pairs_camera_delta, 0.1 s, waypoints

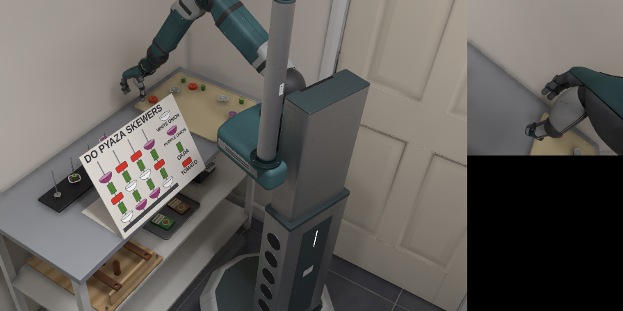R -368 -227 2022, -5 75 66, -82 -41 41, 62, tips 15 8 124, 22 85 125, 4 86 125. Base. Camera 1345, 5 -75 -66

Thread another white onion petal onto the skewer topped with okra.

position x=+48 y=-35 z=+89 rotation rx=-0.2 ry=+3.8 rz=+3.3 thumb thumb_x=+0 thumb_y=+0 thumb_z=+0 index index_x=+0 index_y=+0 index_z=+0 middle middle_x=+0 middle_y=+0 middle_z=+0 | base forward=+0 left=+0 turn_left=+0.0
